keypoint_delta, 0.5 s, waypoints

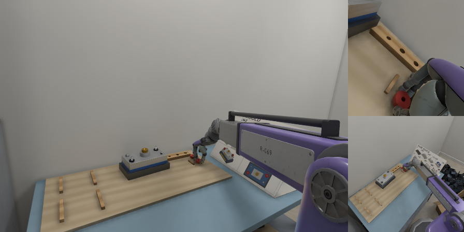R 143 437 919, 0 100 0, -57 0 82, 23, tips 15 26 122, 24 64 123, 6 64 123, -8 29 70, -16 30 60. Base. Camera 473, 1 23 97, 100 -4 0

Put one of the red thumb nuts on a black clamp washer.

R491430500489500512507500488t502521493i498488497m499490496r500500495l500500499 B500500500
